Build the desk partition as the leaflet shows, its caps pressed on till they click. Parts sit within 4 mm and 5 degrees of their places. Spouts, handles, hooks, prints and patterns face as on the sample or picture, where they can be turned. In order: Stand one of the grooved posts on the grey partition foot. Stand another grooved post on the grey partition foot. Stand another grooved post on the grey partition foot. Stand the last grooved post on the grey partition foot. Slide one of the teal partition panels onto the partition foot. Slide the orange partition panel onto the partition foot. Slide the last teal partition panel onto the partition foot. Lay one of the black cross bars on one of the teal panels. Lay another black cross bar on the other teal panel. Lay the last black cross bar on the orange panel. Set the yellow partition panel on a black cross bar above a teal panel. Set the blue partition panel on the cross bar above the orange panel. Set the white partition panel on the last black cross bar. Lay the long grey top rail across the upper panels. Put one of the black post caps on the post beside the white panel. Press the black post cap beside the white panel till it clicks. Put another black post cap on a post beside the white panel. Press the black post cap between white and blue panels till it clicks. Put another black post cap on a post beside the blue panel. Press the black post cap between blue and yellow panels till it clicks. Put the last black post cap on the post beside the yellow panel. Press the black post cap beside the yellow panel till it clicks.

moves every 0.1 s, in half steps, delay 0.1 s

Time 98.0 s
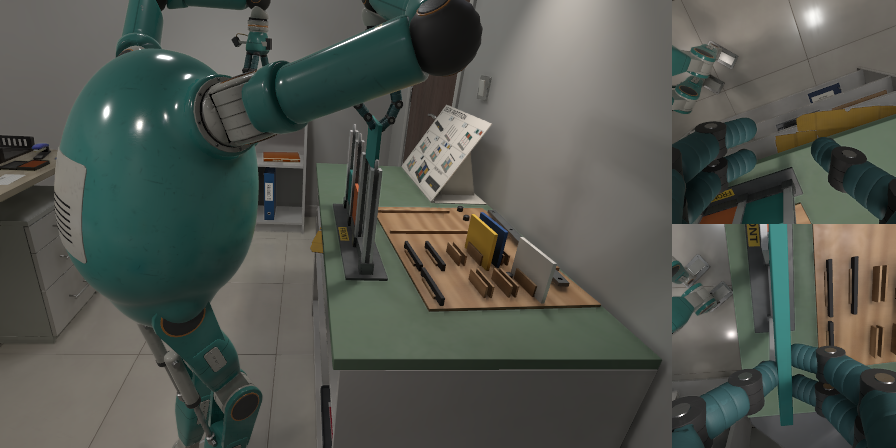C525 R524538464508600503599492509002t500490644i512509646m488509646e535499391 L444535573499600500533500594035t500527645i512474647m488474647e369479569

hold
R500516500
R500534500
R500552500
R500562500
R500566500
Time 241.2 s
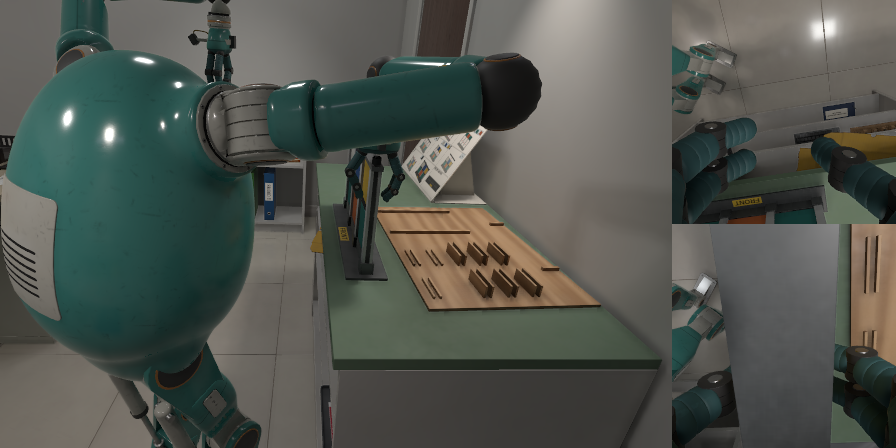C525 R524574454499600501600501508039t500471645i512528646m488528646e555514385 L425536540499600500515500599035t500527645i512474647m488474647e352480522

R500524500
R500530497
R500534497
R500536497
R502536496
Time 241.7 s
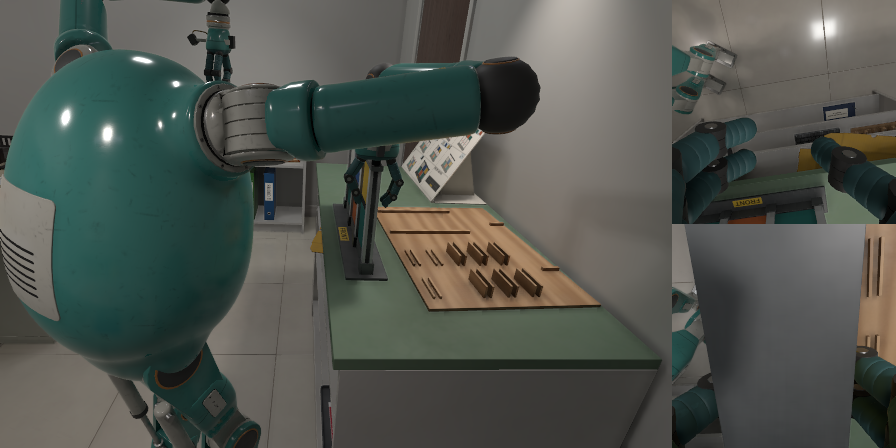C525 R524576455500600503600500508039t500471645i512528646m488528646e555515384 L424536539500600500515501599035t500527645i512474647m488474647e352479522

hold
R504502502500500500500t500499500 L504500502
L504500502500500500500
hold
hold
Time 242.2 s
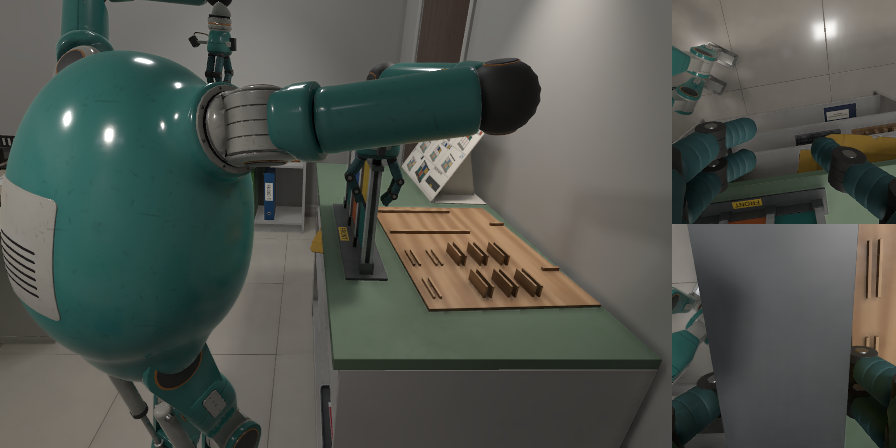C525 R525576455500600503600500508040t500471645i512528646m488528646e555515385 L425537540499600499515501599035t500527645i512474647m488474647e353480522

hold
R500504500
R501502499
R501500499
hold
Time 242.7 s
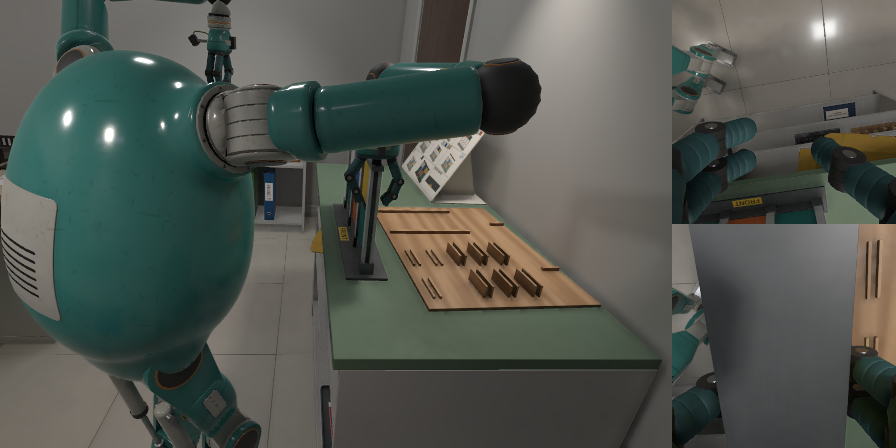C525 R525576455500600503600500508040t500471645i512528646m488528646e555515384 L425536540499600499515501599035t500527645i512474647m488474647e352480522

R500498500
R500486497t500503500i500498500m500498500
R499470493t500500501i500500501m500500501
R497442494
R499418499i500501500m500501500
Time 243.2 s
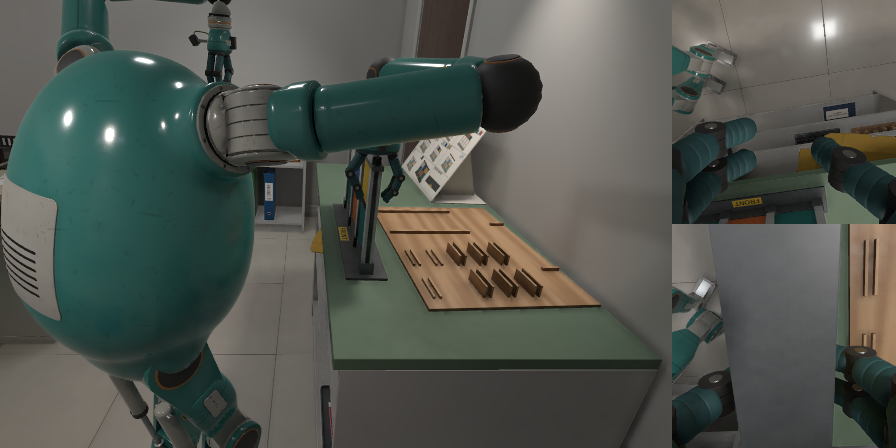C525 R525573454500600503600500508038t500472645i512527647m488527646e555514384 L425536540499600499515501599035t500527645i512474647m488474647e352480522

R501404501
R499398501
R486402505
R470410512t500497500i500503500m500503500e493464537
R444426519t500489500i500511500m500511500e494466555
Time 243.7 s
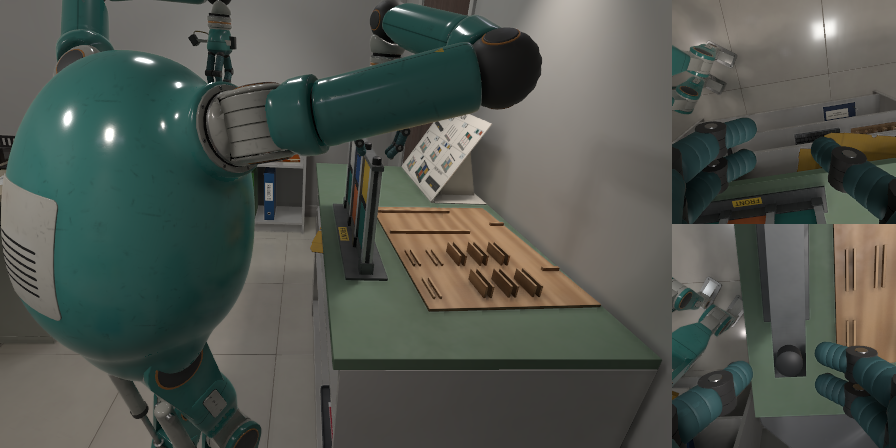C525 R523547454500600503600500508040t500471646i512528647m488528646e553506385 L425536540499600499515501599035t500527645i512474647m488474647e352480522

R423444525t500481500i500519500m500519500e492468573
R417456528t500475500i500525500m500525500
R423460525t500475500i500527500m500527500
R441466519t500473499i500525500m500528500
R460478513t500482500i500520499m500516500
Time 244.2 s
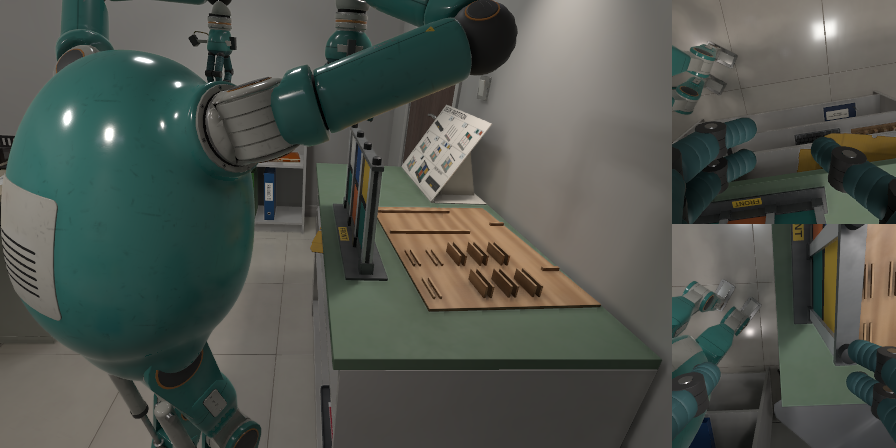C525 R504532460500600502600500508092t500445646i512554647m488554647e550497404 L425536540499600499515501599035t500527645i512474647m488474647e352480522

R480490505t500491500m500511499
R494498503t500495499
Rt500498499
hold
hold
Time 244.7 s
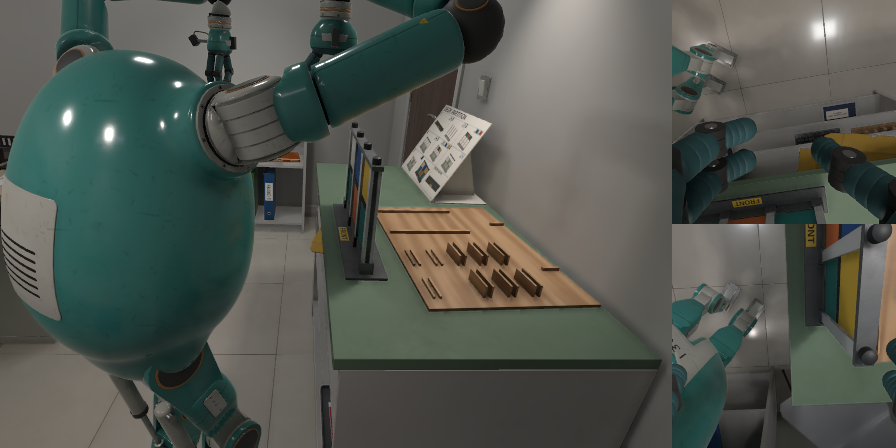C525 R499529462500600502600500508126t500426646i512574646m488574646e548495409 L425536540499600499515501599035t500527645i512474647m488474647e352479522

hold
hold
hold
hold
L500500500
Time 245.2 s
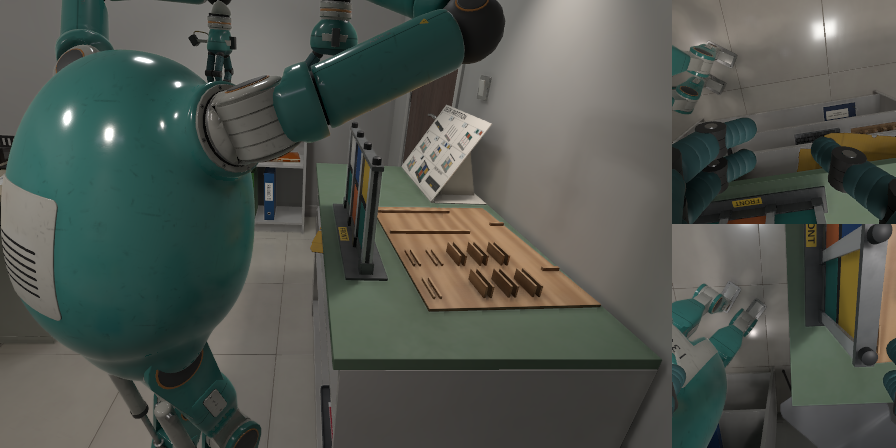C525 R499529462500600503600500508126t500425645i512574646m488574646e548495408 L425536540499600499515501599035t500527645i512474647m488474647e352479522

hold
hold
hold
hold
hold
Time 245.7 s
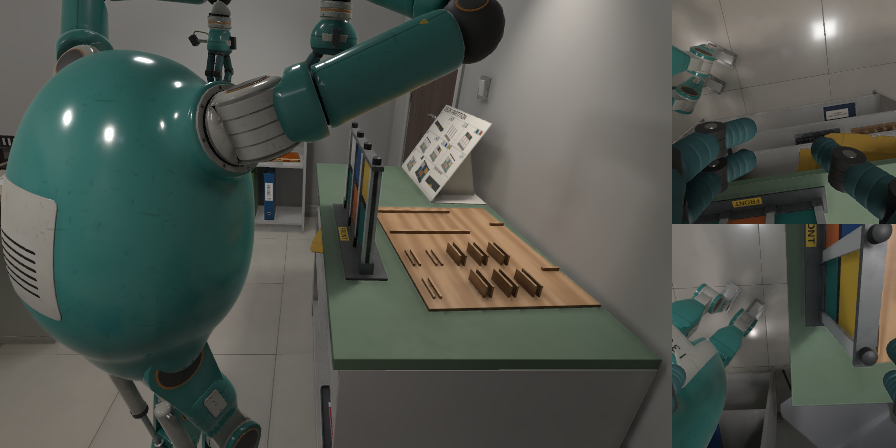C525 R499529462500600503600500508126t500425645i512574646m488574646e548495408 L425536540499600499515501599035t500527645i512474647m488474647e352479522

done
